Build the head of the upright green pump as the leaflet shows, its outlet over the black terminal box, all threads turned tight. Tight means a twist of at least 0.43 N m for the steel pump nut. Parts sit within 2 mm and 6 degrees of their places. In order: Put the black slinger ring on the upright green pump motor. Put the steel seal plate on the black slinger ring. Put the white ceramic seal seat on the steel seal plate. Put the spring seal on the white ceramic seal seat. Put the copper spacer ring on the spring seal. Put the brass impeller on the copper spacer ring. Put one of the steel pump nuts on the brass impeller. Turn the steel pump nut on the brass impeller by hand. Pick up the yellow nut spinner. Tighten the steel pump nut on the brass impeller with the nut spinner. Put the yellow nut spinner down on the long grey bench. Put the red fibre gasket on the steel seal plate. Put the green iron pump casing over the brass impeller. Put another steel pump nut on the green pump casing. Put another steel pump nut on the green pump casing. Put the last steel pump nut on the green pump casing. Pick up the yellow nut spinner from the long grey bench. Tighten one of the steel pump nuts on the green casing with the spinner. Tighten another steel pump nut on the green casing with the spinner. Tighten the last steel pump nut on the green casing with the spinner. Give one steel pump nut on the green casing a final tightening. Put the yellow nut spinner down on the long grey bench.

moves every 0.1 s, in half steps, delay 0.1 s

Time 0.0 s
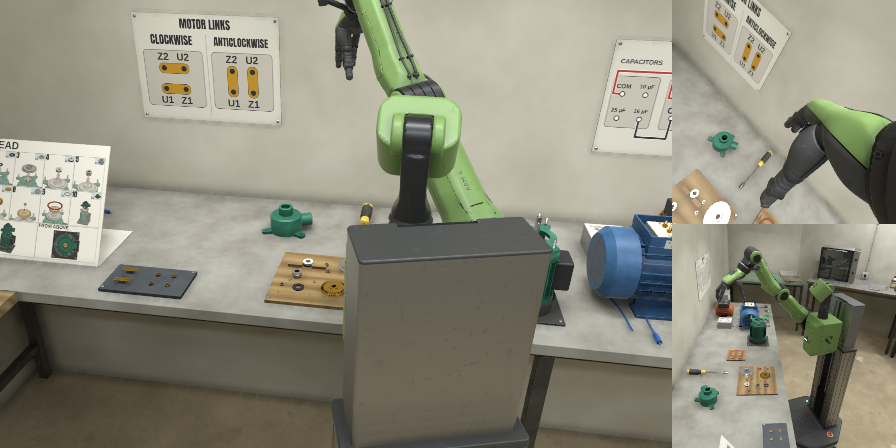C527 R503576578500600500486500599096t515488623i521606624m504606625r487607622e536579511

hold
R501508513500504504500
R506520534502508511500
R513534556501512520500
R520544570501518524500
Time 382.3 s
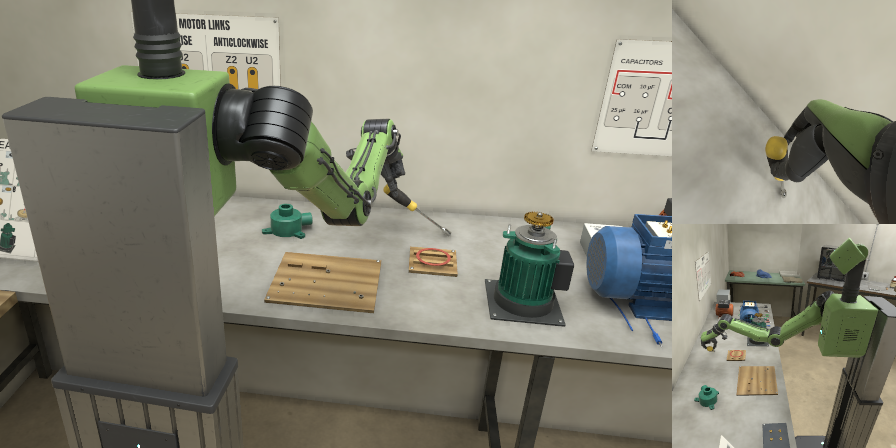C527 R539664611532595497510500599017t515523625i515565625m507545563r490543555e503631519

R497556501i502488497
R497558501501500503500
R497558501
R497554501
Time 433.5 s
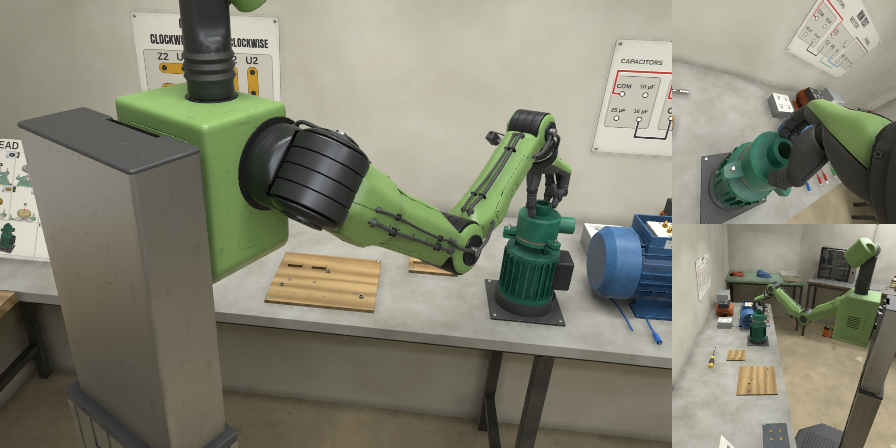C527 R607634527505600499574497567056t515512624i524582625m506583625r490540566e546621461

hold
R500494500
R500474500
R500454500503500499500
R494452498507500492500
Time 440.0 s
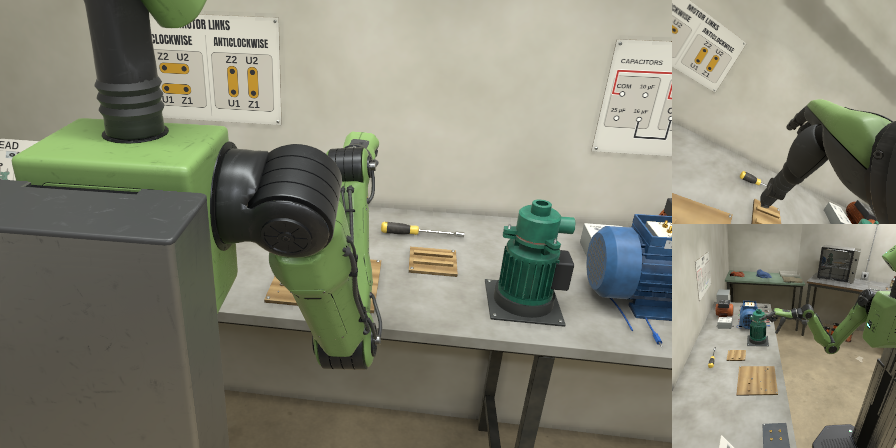C527 R509616529511577562518437575071t515488623i515604624m506543574r490540566e503650433

R515580516474504507500t500512501i500488501
R516594515469506509500t500513499i500491499
R516600508464506510500t500512494i500491491
R516600502464508510500t500513486i500489484
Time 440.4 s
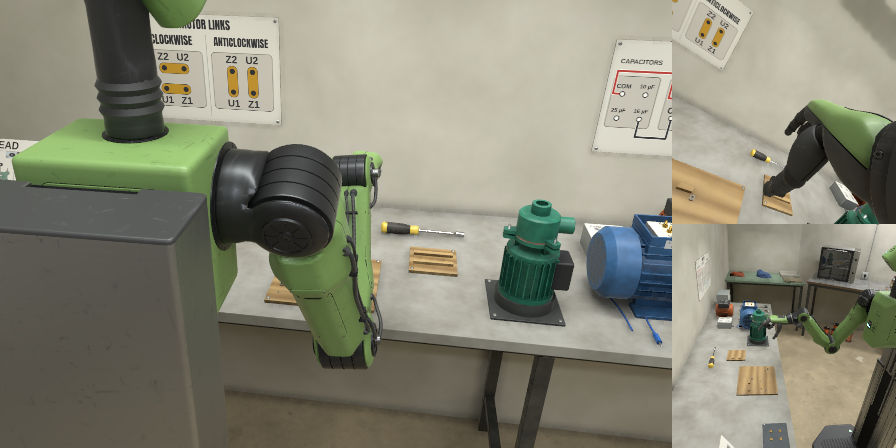C527 R512631532509587548523452584052t515500624i515591626m506543574r490540566e503650433

R515600495465508508500t501511484i501489484
R514600490465508508500t501510488i501490490
R514600486465508508500t502512495i502490497
R511598483467508509500t501510498i501489499
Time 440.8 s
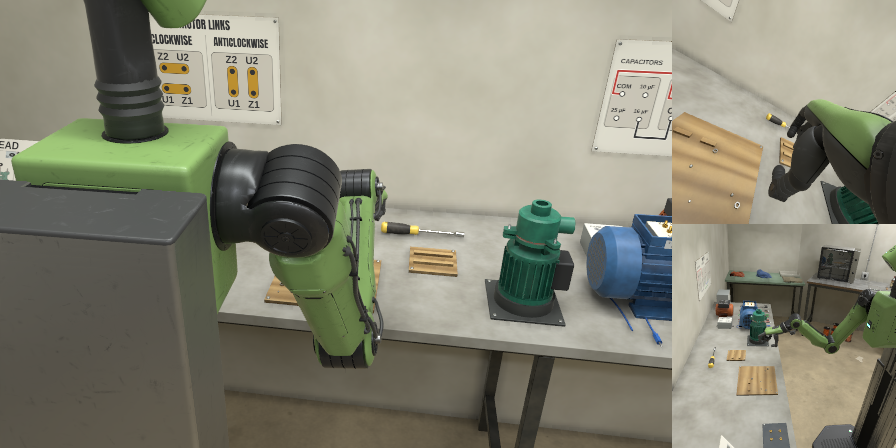C527 R515653530505597523530477592029t516516608i516576608m506543574r490540566e503650433

R509598482471506508500t501509500i501495500
R506596483476504506500t500504500i500498500
R504582489t500500499i501496498m500500499r500500499
R502562494496498500500t500497500i500498500m500501500r500500501
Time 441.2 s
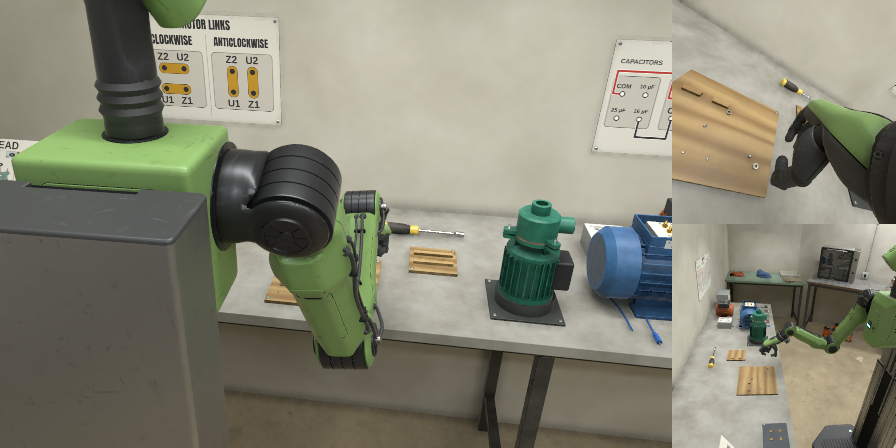C527 R517674526500600502535498594013t517527607i517567608m506543574r490540566e503650433

R501534498t500501500m500500501
Rt500505499i500495499m500500499r500501500
Rt501514495i502487494m500500497r500500497
Rt500502500i500498500m499500500r500500499
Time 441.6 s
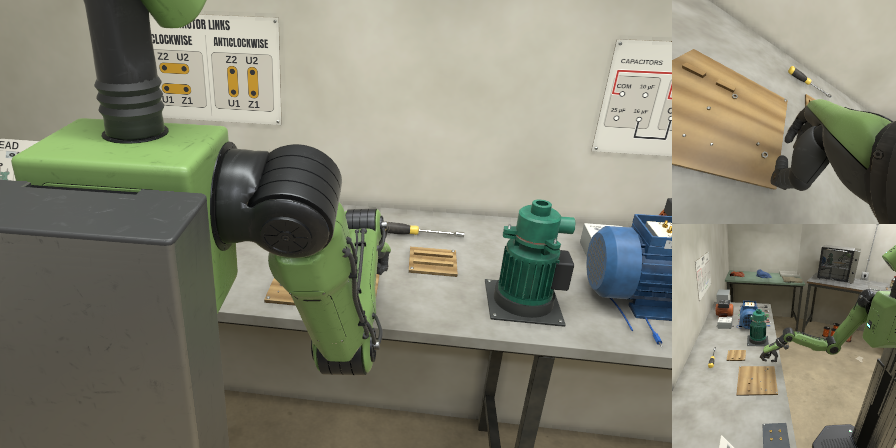C527 R517682525500600500534500594011t517528606i518564607m506543574r490540566e502651431

Rt500497501i499505502m500500502r500500501
R500500500m500500502
R495512502500498500500t500497501
R487532506500494500500
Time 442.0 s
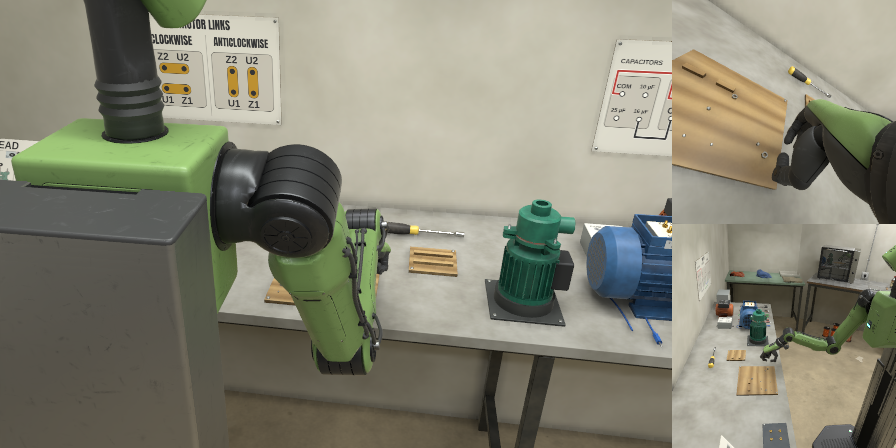C527 R517682525500600500534500594009t517530606i518564607m506543574r490540566e502651431

R485544507500494500500
R487546506502494501500
R492540503
R496534499500498500500
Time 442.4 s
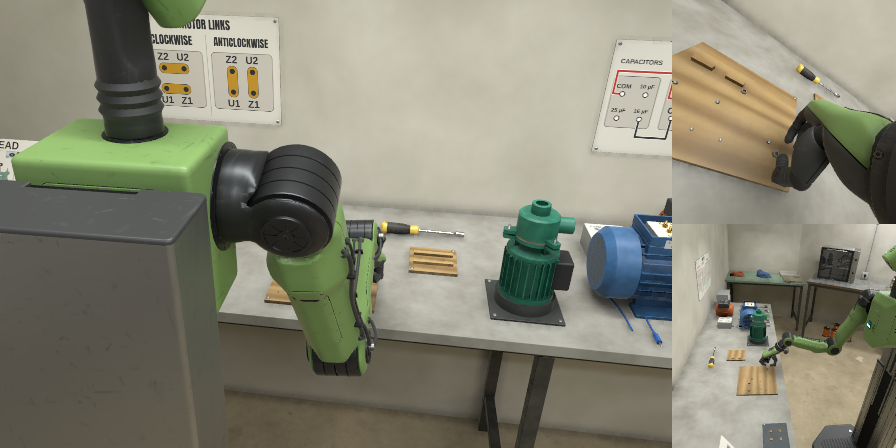C527 R515690526500600500531500595010t517529606i518565607m506543574r490540566e500651431

R498520499
R500510500
hold
hold
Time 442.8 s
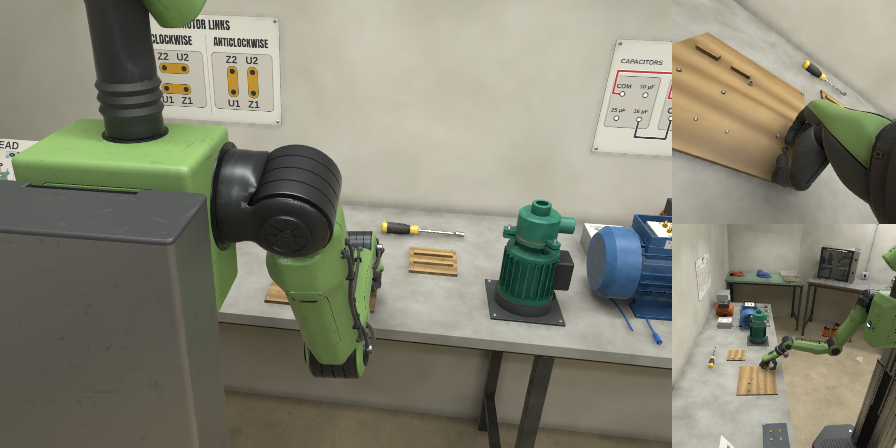C527 R514695526500600500530500595010t517529606i518565607m506543574r490540566e499652430

Rt500504500i500497501
Rt500505500i500496501
Ri500496500
Ri501495500
Rt500502500i501495500
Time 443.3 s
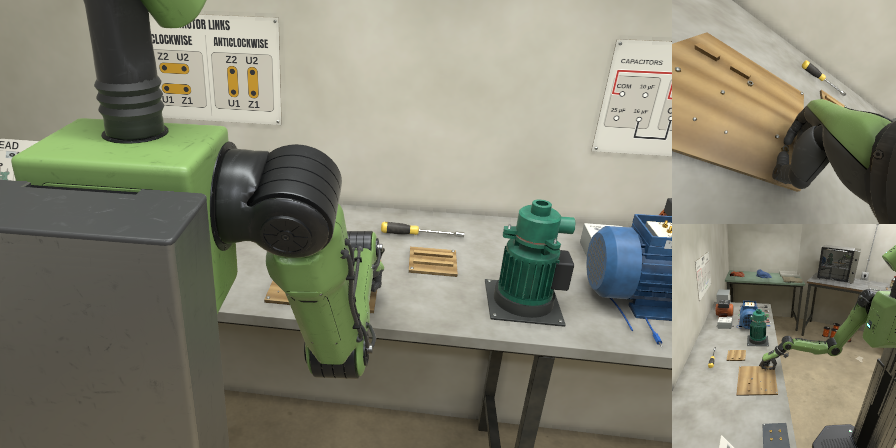C527 R514695526500600500530500595004t518533606i518561608m506543574r490540566e500652430

R500502500i501495500
Rt500502500i500495500
Rt500498500i499500500
Rt500501499i500498499m500500499r500500499
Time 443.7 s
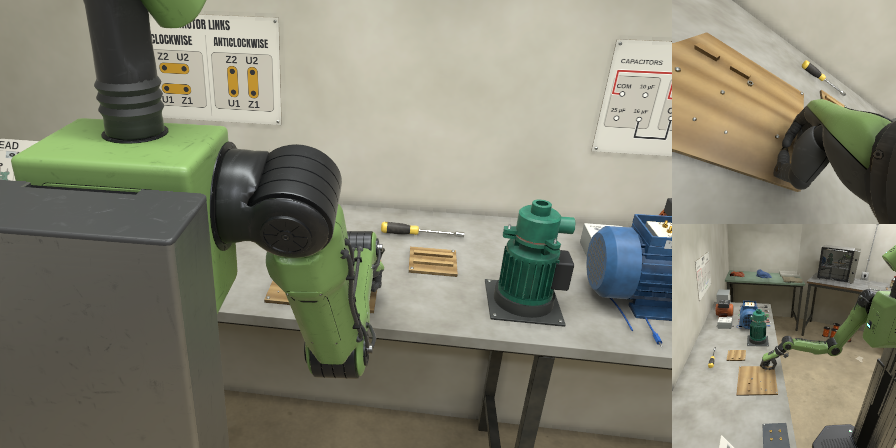C527 R514695527500600500530500595000t517535607i519556608m506543574r490540566e500652430

Rt501503498i501497498m500500497r500500497
hold
Rt500503499i500496499m500500497r500500497
Rm500500497r500500497
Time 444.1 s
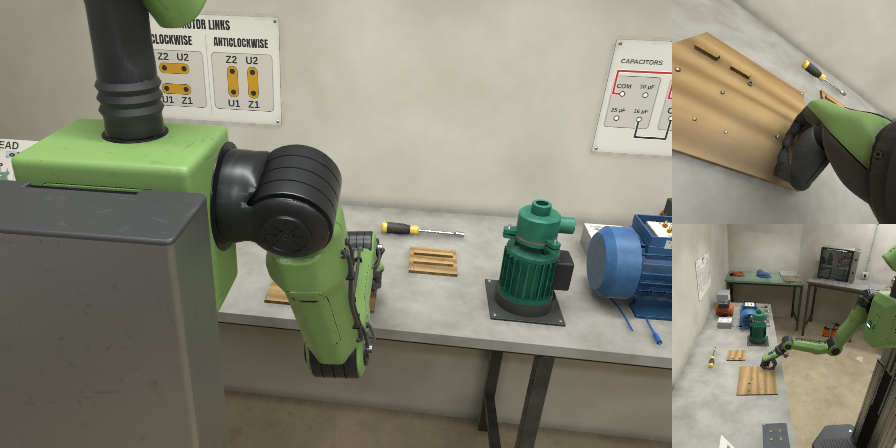C527 R514695526500600500530500595000t518535606i519556607m506543572r490541564e500652430

Rt500504498i501496498m500500497
Rt500505498i501495497m500500497r500500497
R500500500
R500494500t500506498i501494498m500500497r500501497
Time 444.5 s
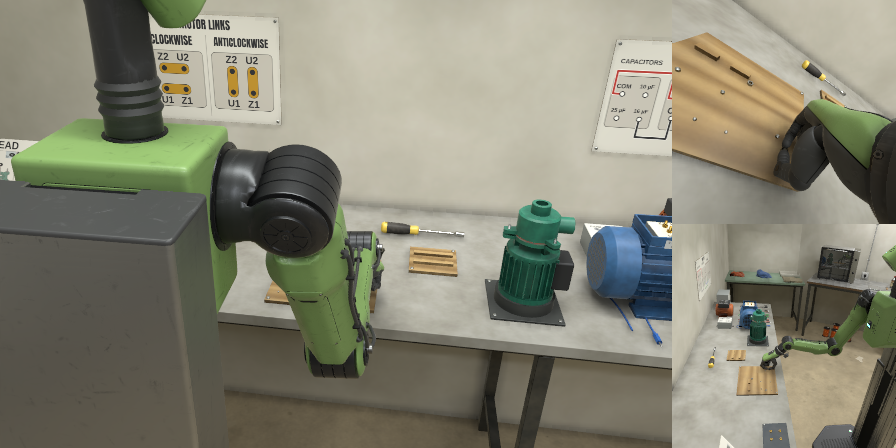C527 R514695526500600500530500595000t518535606i519556608m506543568r490541560e500652430

R500484500
R500472500
R502464501i501494496m500501498r500501498
R506458500502504501500
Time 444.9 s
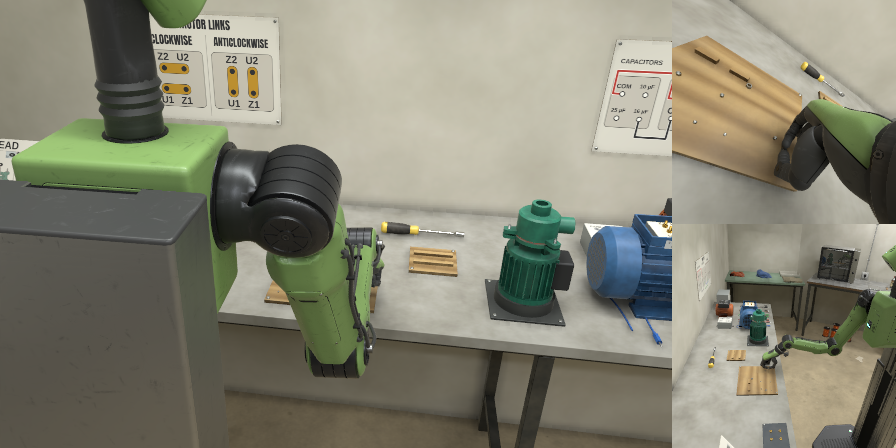C527 R514692526500600500530500595000t517535607i519555609m506544565r490541557e500652430

R515454501504508500500
R530454505506512500500
R545454506511516500500
R557452507515520499500
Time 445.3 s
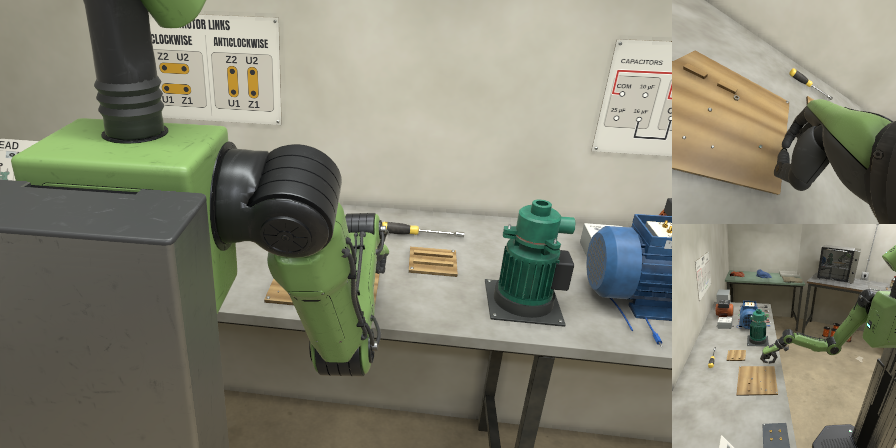C527 R517683527500600503535497594000t517534607i519555608m506545564r490542556e502651431

R565448508517522500500
R572442508522524500500
R574436507523526500500
R573430504525526501500
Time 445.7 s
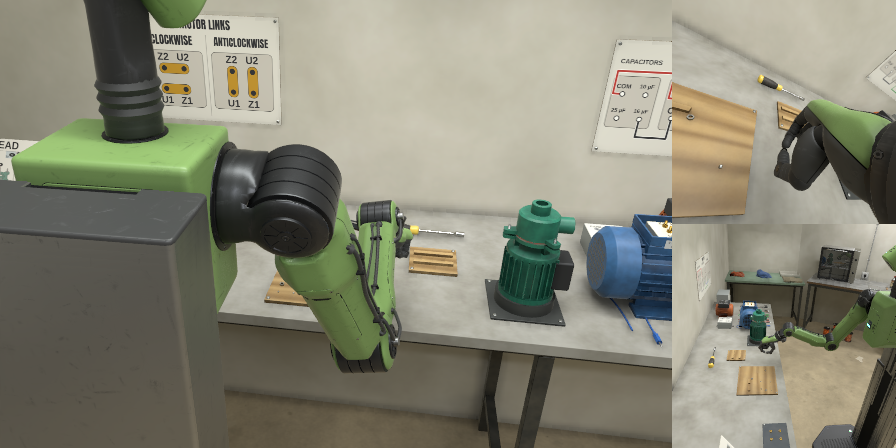C527 R530672529502599515549486586000t517534607i519555608m506545564r490542556e511649430

R574424503528524500500
R572420502530524501500
R571418499529522503500
R569414499527522502500
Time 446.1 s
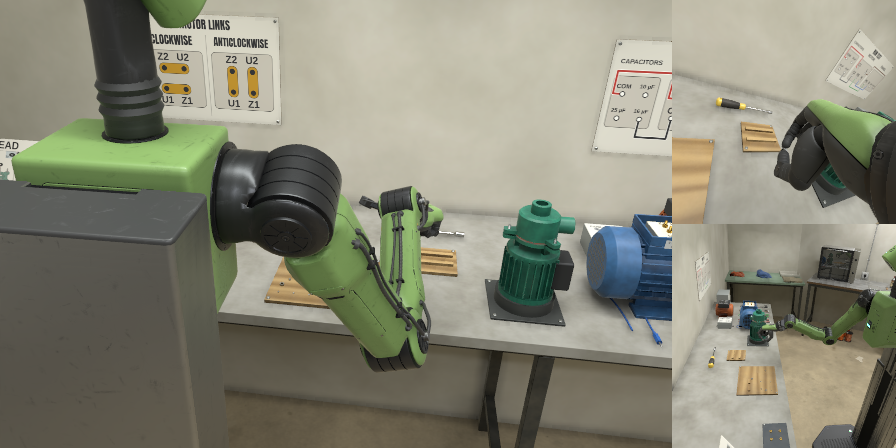C527 R546657531505594533564471572000t517534607i519555608m506545564r490542556e523645427

R569416499525520501500
R574420498522520500500
R580426498517520500500
R587432497513522501500
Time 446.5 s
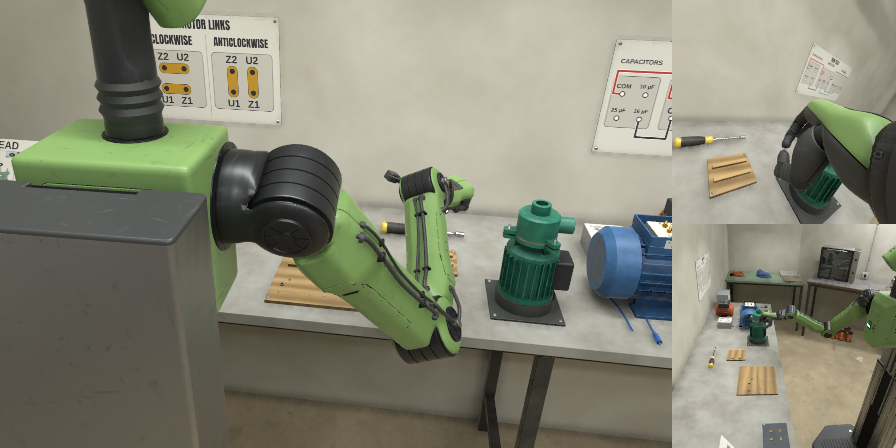C527 R560639531510587549574460555000t517534607i519555608m506545564r490542556e534639426

R592442495506524500500
R598452490500526500500
R600464485493526502500
R600478478484526502500
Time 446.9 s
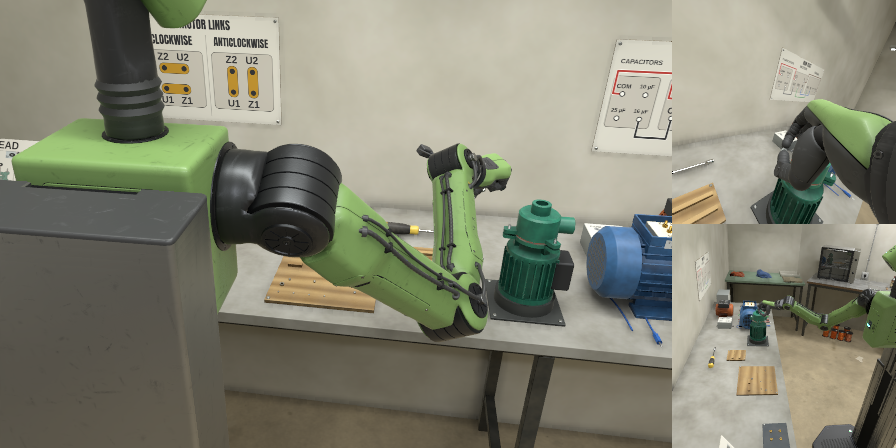C527 R579627531518584551582458540000t517534607i519555608m506545564r490542556e543630429

R598490473478526507500
R588502472475524510500
R574510468472520513500
R561514463471516515500
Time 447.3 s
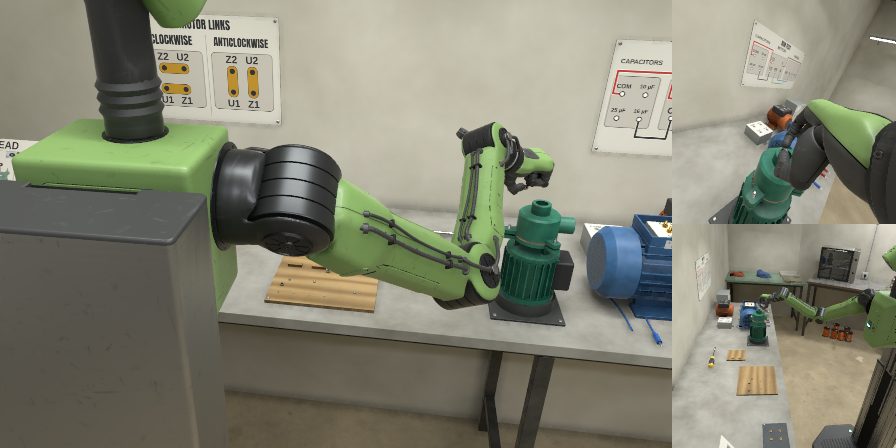C527 R600625526522591535590467529000t517534607i519555608m506545564r490542556e547620436

R552514460472514517500t501507496i501496498m500501499r500501500
R544514459471512519500
R533518459472510522500
R521532463477510521500
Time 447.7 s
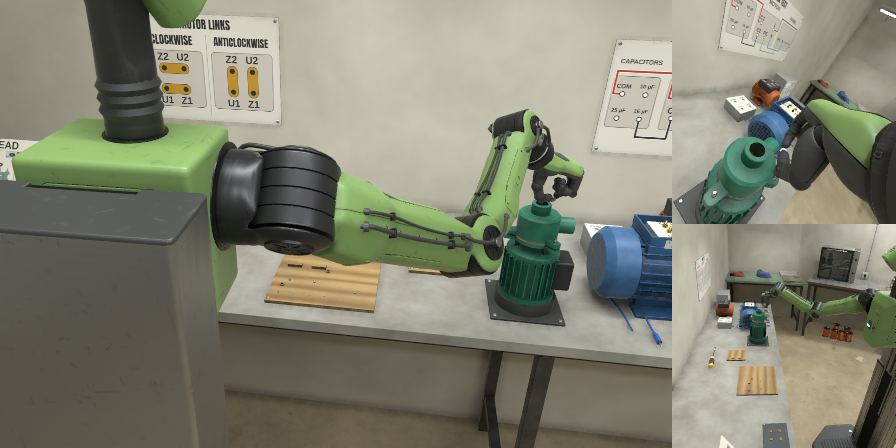C527 R611628518512598513596485524001t517535607i519555608m506545563r490543556e548611443

R512548468483508517500
R505558481490506509500
R501554492
R498534499
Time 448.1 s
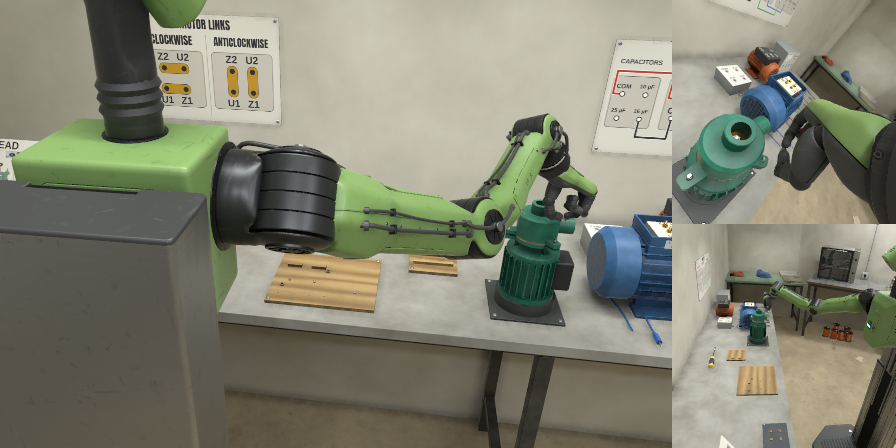C527 R614637511500600500598500520000t517535607i519555608m506545563r490543556e549607446

R498512499500500500500
hold
R500500500
hold
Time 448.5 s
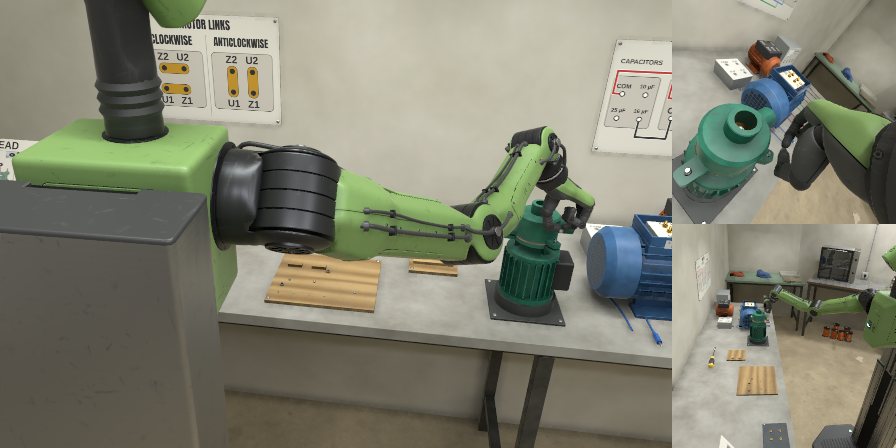C527 R614642511500600500598500519000t517535607i519555608m506545563r490543556e548608445

hold
R498506510500496500500
R497512518500492500500
R495518518500492500500
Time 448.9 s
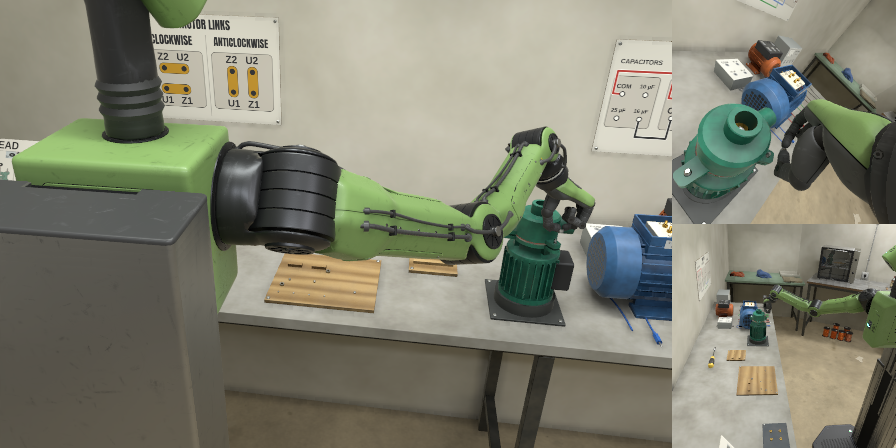C527 R614642511500600500598500521000t517535607i519555608m506545563r490543556e548608446

R498518512500494500500
R500516504
R502512501
hold
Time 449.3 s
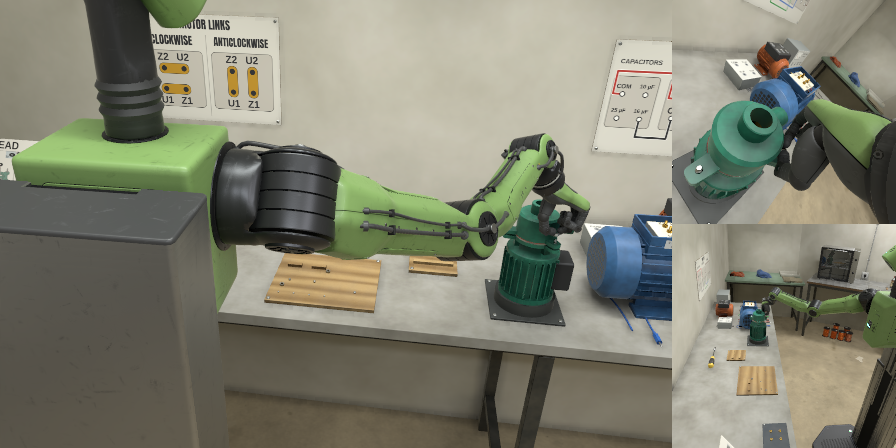C527 R613646514500600500597500525000t517535607i519555608m506545563r490543556e547608447

hold
hold
R498502499
hold
R498504499
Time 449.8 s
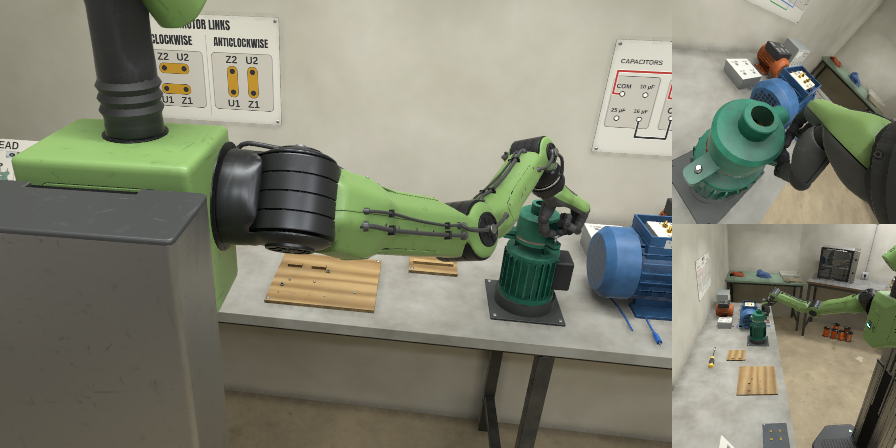C527 R613647514500600500597500525000t517535607i519555608m506545563r490543556e547608447

R500504500
R500504500
R500502500
R500504500t502506497i501494497
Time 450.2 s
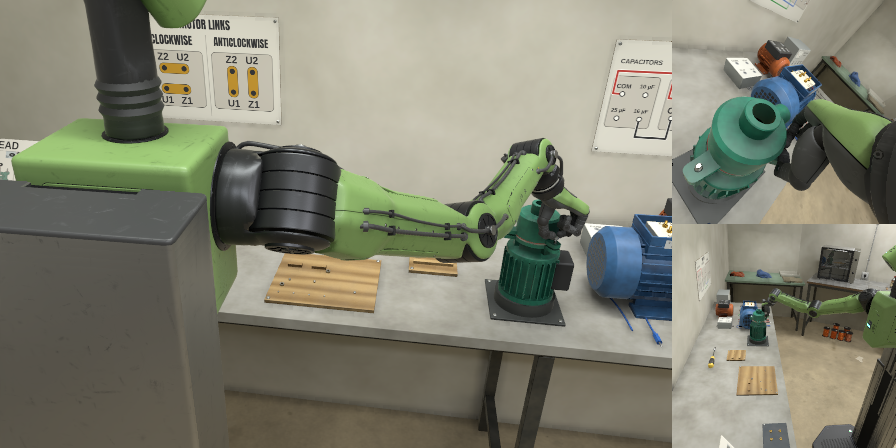C527 R613648514500600500597500525000t517535607i519555608m506545563r490543556e547609447

hold
R500504500
R500506500
hold
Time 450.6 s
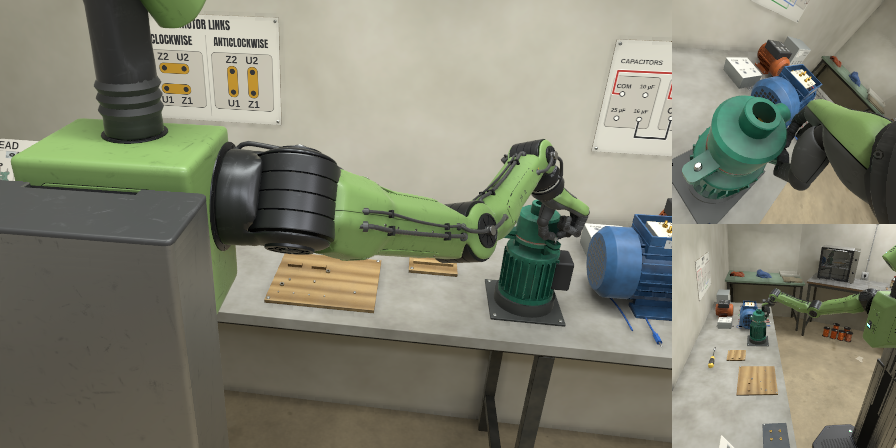C527 R613648514500600500597500525000t518535607i520555608m506545563r490543556e547609447

hold
hold
Rt500503499i500497499
Rt499500500i500499500
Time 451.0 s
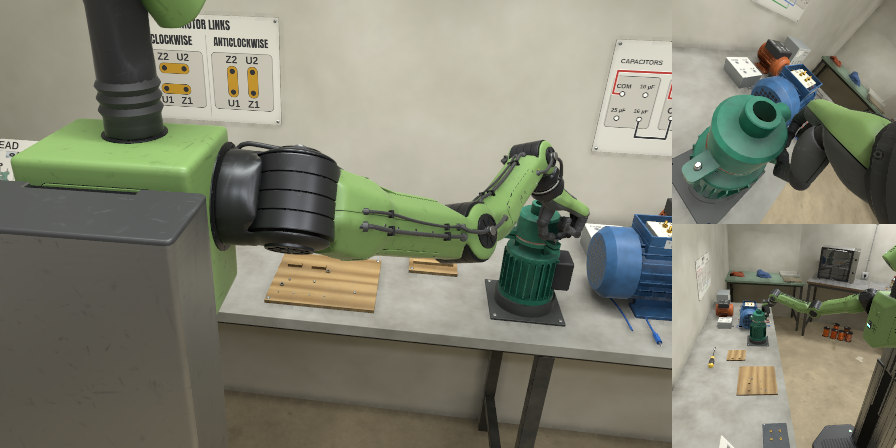C527 R613649514500600500597500525001t518535607i520555608m506545563r490543556e547609447

Rt500498500i500502500
Rt500497500i500503500
Rt501495501i500505500
Rt500495501i499507500m500499503r500499502
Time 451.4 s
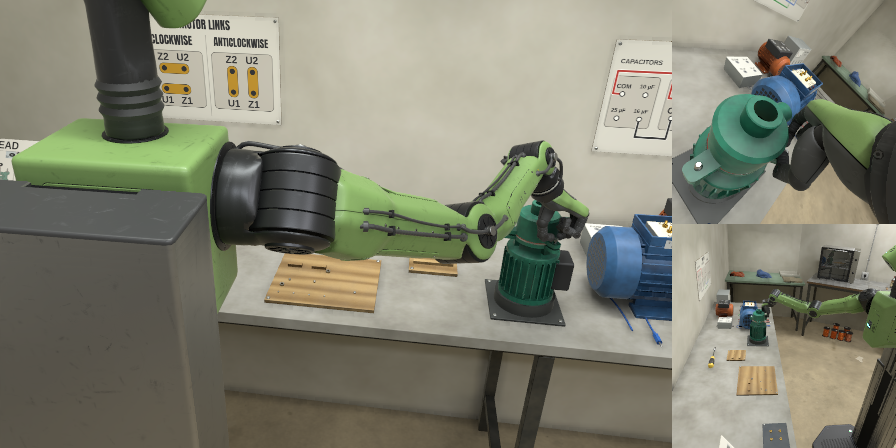C527 R613649514500600500597500525004t518532607i520557608m506545563r490543556e547609447

Rt500499500m500499506r500498506
Rt499501499i498503499r500497507
Rm500500506r500498506
Ri499500500m500500505r500499504
